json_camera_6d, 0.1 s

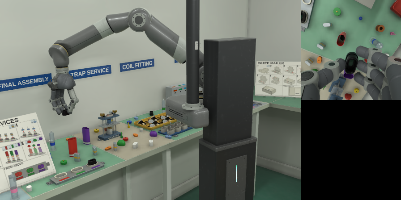R -407 43 1543, 3 97 24, -90 -8 42, 19, tips 0 -22 176, 30 18 177, 0 21 178, -30 18 177. Base. Camera 1434, -3 -97 -24
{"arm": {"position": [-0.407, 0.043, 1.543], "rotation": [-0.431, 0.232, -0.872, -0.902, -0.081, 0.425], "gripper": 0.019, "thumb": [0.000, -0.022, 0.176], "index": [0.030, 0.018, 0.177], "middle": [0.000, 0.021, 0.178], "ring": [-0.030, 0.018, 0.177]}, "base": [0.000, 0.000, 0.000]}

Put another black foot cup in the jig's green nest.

{"arm": {"position": [-0.398, 0.060, 1.526], "rotation": [-0.443, 0.231, -0.866, -0.896, -0.089, 0.435], "gripper": 0.005, "thumb": [0.000, -0.018, 0.175], "index": [0.030, 0.018, 0.177], "middle": [0.000, 0.015, 0.176], "ring": [-0.030, 0.018, 0.177]}, "base": [0.000, 0.000, 0.000]}
